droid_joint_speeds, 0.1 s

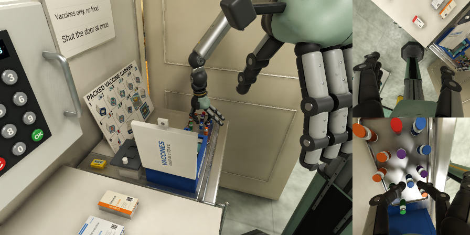R joints 70 95 -122 104 -45 -3 -49, 207 -539 55, -10 9 -99, -79 60 14, 23, tips 0 -21 145, 23 102 129, 0 19 147, -23 102 130. L joints 133 23 -96 114 -84 41 -89, 407 60 526, 0 0 -100, 0 -100 0, 126, tips 0 76 145, 23 -74 147, 0 -74 147, -23 -74 147. Torso joints 932. Base. Camera 595 230 665, -26 -78 -57, -95 31 1

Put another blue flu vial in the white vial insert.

[-0.01, -0.03, -0.01, -0.02, 0.02, 0.00, 0.01, 0.90, 0.000, 0.000, 0.000, 0.000, 0.000, 0.000, 0.000, 0.000, 0.000, 0.000, 0.000, 0.000, 0.00, 0.00, 0.00, 0.00, 0.00, 0.00, 0.00, 0.00, 0.000, 0.000, 0.000, 0.000, 0.000, 0.000, 0.000, 0.000, 0.000, 0.000, 0.000, 0.000, 0.000, 0.000, 0.000, 0.00]
